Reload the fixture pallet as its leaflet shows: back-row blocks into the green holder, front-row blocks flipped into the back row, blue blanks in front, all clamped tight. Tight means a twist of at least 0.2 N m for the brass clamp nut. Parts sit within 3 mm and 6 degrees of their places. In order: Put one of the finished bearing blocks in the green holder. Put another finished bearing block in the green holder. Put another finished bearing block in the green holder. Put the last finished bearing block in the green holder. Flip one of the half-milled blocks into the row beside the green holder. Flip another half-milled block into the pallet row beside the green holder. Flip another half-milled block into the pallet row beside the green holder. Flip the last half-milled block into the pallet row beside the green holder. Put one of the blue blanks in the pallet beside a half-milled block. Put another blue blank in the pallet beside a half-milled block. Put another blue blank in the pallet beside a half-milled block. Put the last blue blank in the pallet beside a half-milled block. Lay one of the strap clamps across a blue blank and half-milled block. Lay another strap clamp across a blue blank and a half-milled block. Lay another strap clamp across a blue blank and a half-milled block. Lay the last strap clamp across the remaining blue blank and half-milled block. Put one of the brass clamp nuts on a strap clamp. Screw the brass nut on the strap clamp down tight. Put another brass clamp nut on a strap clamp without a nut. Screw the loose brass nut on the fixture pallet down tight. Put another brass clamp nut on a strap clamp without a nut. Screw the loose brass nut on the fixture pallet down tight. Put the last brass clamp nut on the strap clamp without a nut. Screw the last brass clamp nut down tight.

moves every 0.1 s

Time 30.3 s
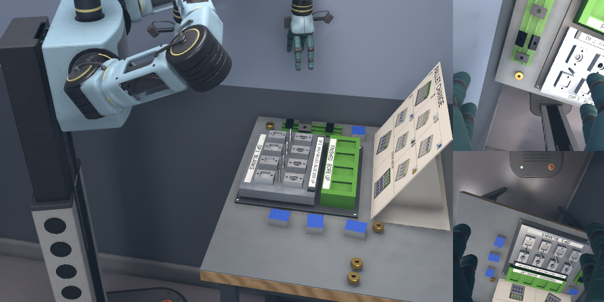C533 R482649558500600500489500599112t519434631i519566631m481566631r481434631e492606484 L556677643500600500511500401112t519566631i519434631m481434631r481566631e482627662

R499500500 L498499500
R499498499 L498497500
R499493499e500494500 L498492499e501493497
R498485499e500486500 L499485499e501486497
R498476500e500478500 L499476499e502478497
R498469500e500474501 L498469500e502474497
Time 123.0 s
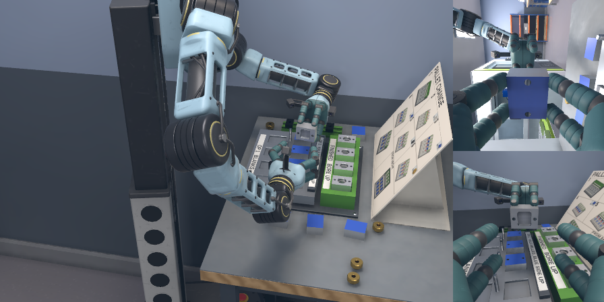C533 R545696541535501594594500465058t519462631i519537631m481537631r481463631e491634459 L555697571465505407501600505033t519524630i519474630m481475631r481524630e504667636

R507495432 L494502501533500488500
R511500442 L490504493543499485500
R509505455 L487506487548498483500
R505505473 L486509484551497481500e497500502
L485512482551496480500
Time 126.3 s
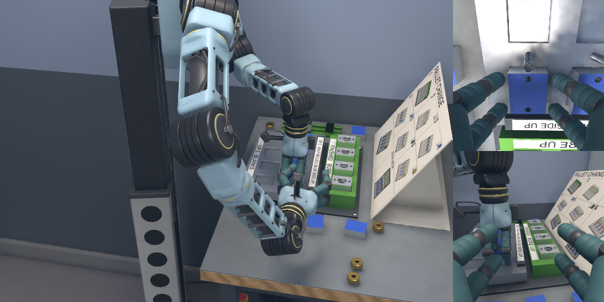C533 R549697518535500594594500465058t519462631i519537631m481537631r481463631e494630457 L546725559499600499522501597045t519530630i519469631m481469631r481530630e507666625

L519476525500485500500t500502500m500498500
L531480539501476500500t500501501
L541484550501469500500r500500501
L546489556501464500500e501502516
L549492559501462500500
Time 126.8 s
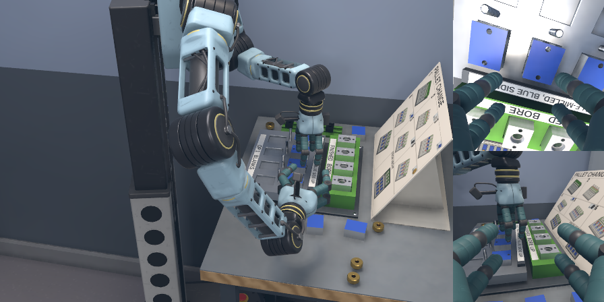C533 R549697518535500594594500465058t519462631i519537631m481537631r481463631e494630457 L558716574499600499489501599052t519534631i519466631m481466631r481534631e507667632

L549496560501461499500
L550498561501460499500
L550501561501460499500
L550503561501461499500
L548505559501462499500
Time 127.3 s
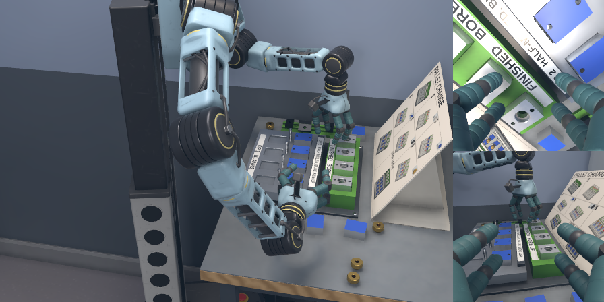C533 R549697518535500594594500465058t519462631i519537631m481537631r481463631e494630456 L577716599499600499438500579052t519534631i519466631m481466631r481534631e511666636

L547506557501463499500
L545508555501464499500
L544511554501465499500
L542517552500467499500
L539522548500469499500
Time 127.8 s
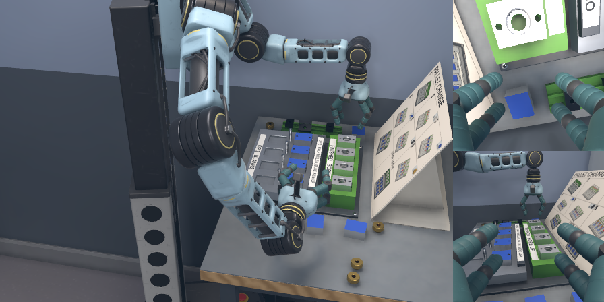C533 R549697518535500594594500465058t519462631i519537631m481537631r481463631e494630456 L593719620499600500410499543052t519534631i519466631m481466631r481534631e521662639

L529525536500477499500
L518525523501485499500
L507518512
L502510505
hold
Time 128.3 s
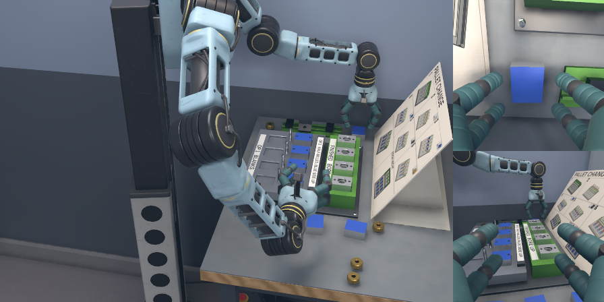C533 R549697518535500594594500465058t519462631i519537631m481537631r481463631e494629456 L603729632499600500402499518052t519534631i519466631m481466631r481534631e528658639

hold
L499500501500500499500
hold
hold
hold
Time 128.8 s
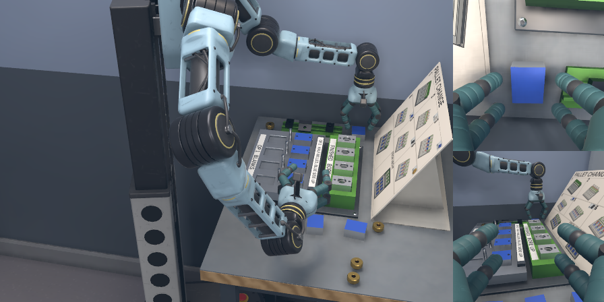C533 R549697518535500594594500465058t519462631i519537631m481537631r481463631e494630456 L603729632500600500402500518052t519534631i519466631m481466631r481534631e528658639

L500505500
L500511500499500500500
L500516500
L500517501
L499513501
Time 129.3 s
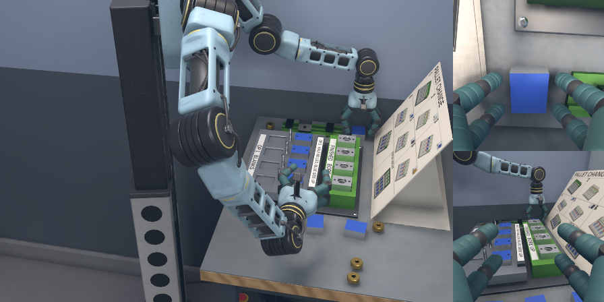C533 R549697518535500594594500465058t519462631i519537631m481537631r481463631e494630456 L603734632500600500402500518052t519534631i519466631m481466631r481534631e530657639

hold
hold
hold
hold
L499500501t500490500i500505500m500505500r500495500
L500501501
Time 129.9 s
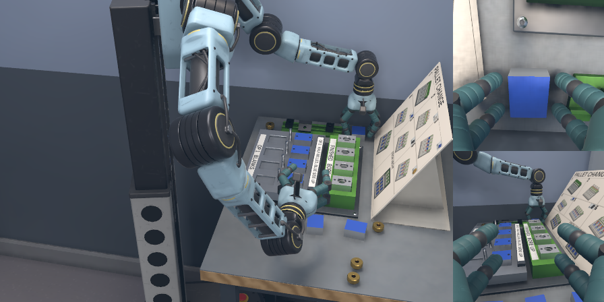C533 R549697517535500594594500465058t519462631i519537631m481537631r481463631e494630456 L603735632500600500402500518049t519532631i519467631m481467631r481533631e530657639

Lt500495500r500495500
Li500504500m500505500r500494499
Li500504501m500505501r500495500
Li500504500m500505500r500496500
Lt500493498i500509498m500509498r500491498
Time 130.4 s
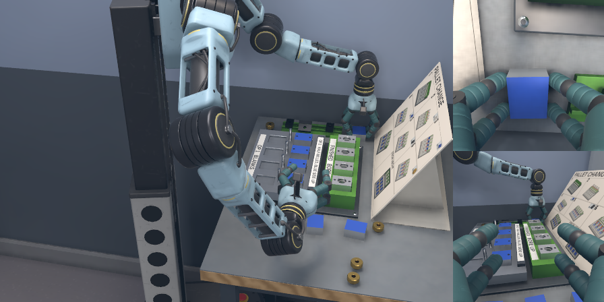C533 R549697518535500594594500465058t519462631i519537631m481537631r481463631e494630456 L603735632500600500402500518038t519527631i519472631m481473631r481527631e531656639

L498498501t500480493i500528490m500528489r500471489
L498492501t500470487i500542478m500542477r500457476
L497483499500501500500t500472488m500541478r500459478
L489469494500507500500t500475490i500539481m500538481r500462481
L477458487500513500500t500477491i500536483m500536482r500464482
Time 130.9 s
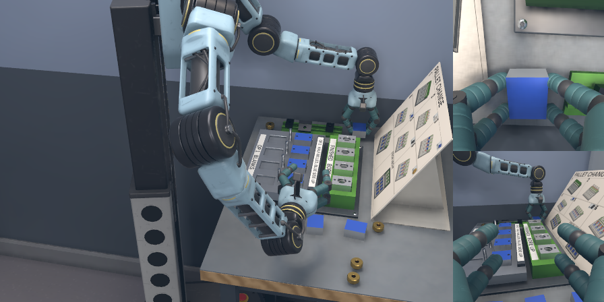C533 R549697518535500594594500465058t519462631i519537631m481537631r481463631e494630456 L602731631500600500402500520033t519523630i519474631m481475631r481524631e528658639

L462454478500522500500t500478492i500535484m500535484r500466484
L449457470500530500500t500479492i500534485m500534484r500467484
L440463463500536500500m500533485r500467485
L436470460500539501500r500468485
L433477458500541502500
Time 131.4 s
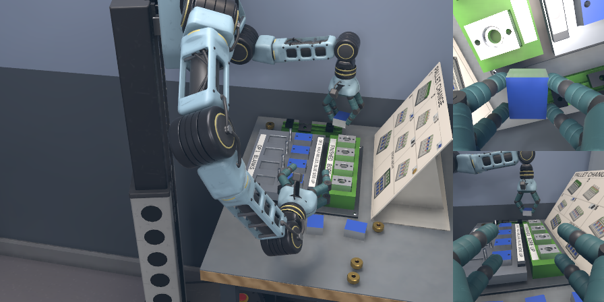C533 R549696517535500594594500465058t519462631i519537631m481537631r481463631e494630456 L584714618502600500418502557033t519524630i519474631m481475631r481524631e510666642

L431482457500542502500
L430486457500542502500t500480493i500533486r500468486
L429489457500543501500
L429494456500543501500
L429498456500543502500
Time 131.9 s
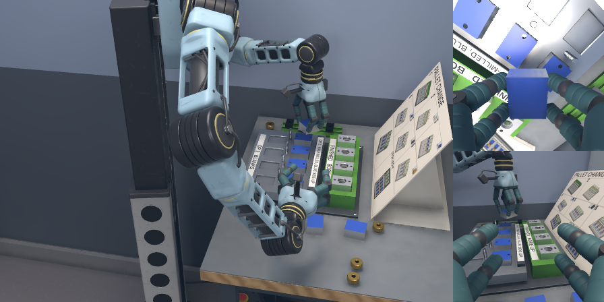C533 R549697518535500594594500465058t519462631i519537631m481537631r481463631e494630456 L557708599502600500464500593033t519524630i519474631m481475631r481524631e497668646

L430504456500543502500
L433510459500541502500
L443518466499534501500
L457525475499526501500
L473528486499516501500
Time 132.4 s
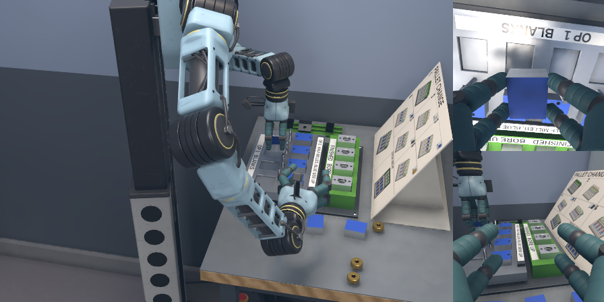C533 R549697517535500594594500465058t519462631i519537631m481537631r481463631e494630456 L534713582501600500515499599033t519524630i519474631m481475631r481524631e493668646

L486528494
L494525499
L498520501
L499513501
hold
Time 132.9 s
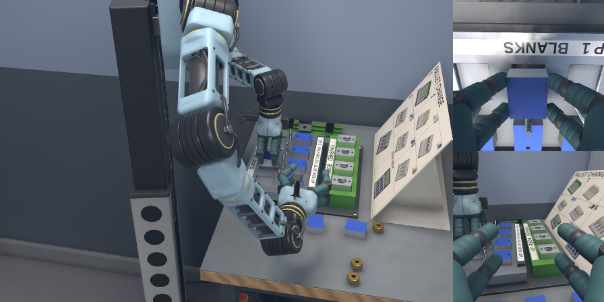C533 R549697518535500594594500465058t519462631i519537631m481537631r481463631e494630456 L531723580500600500522500597033t519524630i519474631m481475631r481524631e492668647

hold
hold
hold
L499500502
L499501502499501500500
L499502502
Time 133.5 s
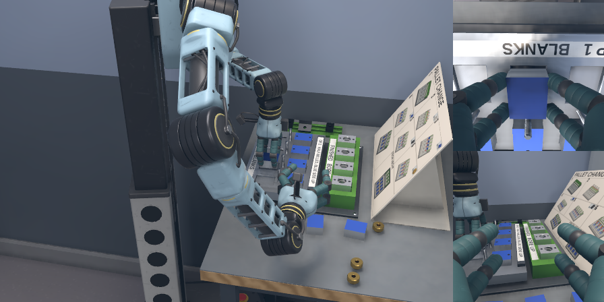C533 R549697518535500594594500465058t519462631i519537631m481537631r481463631e494630456 L530724580500600499523501597033t519524630i519474631m481475631r481524631e492668647

L499502502499502500500e497500500
L499505502
L499508501
L499507501
hold
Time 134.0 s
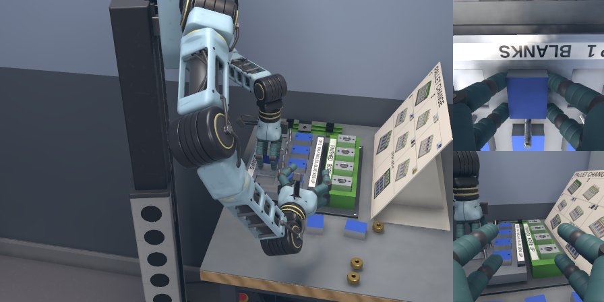C533 R549697518535500594594500465058t519462631i519537631m481537631r481463631e494630456 L530726580500600499524501597033t519524630i519474631m481475631r481524631e491668647

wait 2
L499500501
hold
Lt500490498i500518495m500518495r500483495
L499499501t500499500i500499500m500499500r500499500
Lt500502500i500498500m500498500r500502500
Lt500504500i500496500m500496500r500504500
L499493501t500508500i500494500m500494500r500508500
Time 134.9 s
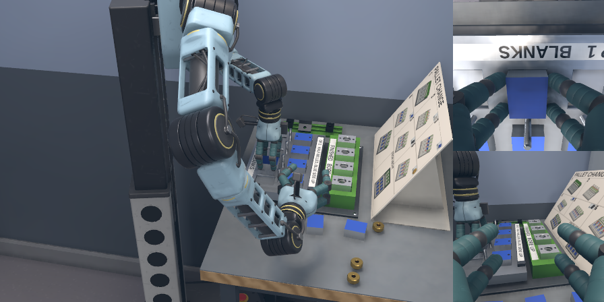C533 R549697518535500594594500465058t519462631i519537631m481537631r481463631e494630456 L530726581500600499524501597039t519526630i519471631m481471631r481527631e491668647

L499483501t500508500i500494500m500494500
L499468499i500496500
L500453495t500502501i500499500m500498500
L500442486
L499438474
